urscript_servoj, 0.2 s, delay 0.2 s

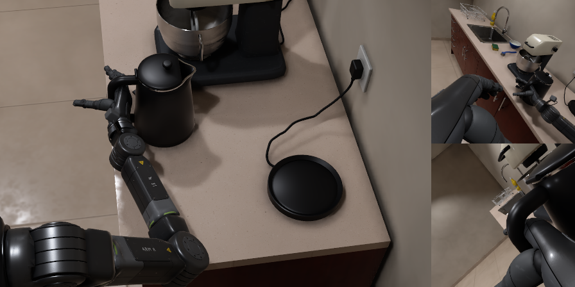R joints 16 42 -22 93 -21 -12 145, 602 -291 129, 71 69 -14, 71 -69 13, 96, tips 15 -12 123, 21 106 124, 4 106 125, -13 107 122, -28 104 102. L joints 66 33 -29 121 80 -81 78, 388 25 384, -21 -77 -60, -97 24 2, 96, tips 15 12 123, 21 -106 124, 4 -106 125, -13 -107 122, -28 -104 102. Torso joints 387. Camera -610 -364 1445, 60 -12 -79, -15 -99 3
servoj([0.2857, 0.7412, -0.3903, 1.6258, -0.3710, -0.2049, 2.5319]) # right
rq_move(0) # right
set_thumb([0.015, -0.012, 0.123]) # right
set_index([0.021, 0.106, 0.124]) # right
set_middle([0.004, 0.106, 0.125]) # right
set_ring([-0.013, 0.107, 0.122]) # right
set_little([-0.028, 0.104, 0.102]) # right
servoj([1.1432, 0.5801, -0.5009, 2.1155, 1.3923, -1.4184, 1.3588]) # left
rq_move(0) # left
set_thumb([0.015, 0.012, 0.123]) # left
set_index([0.021, -0.106, 0.124]) # left
set_middle([0.004, -0.106, 0.125]) # left
set_ring([-0.013, -0.107, 0.122]) # left
set_little([-0.028, -0.104, 0.102]) # left
set_torso([0.387])

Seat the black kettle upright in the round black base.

servoj([0.3221, 0.7793, -0.4375, 1.5932, -0.3393, -0.1467, 2.5292]) # right
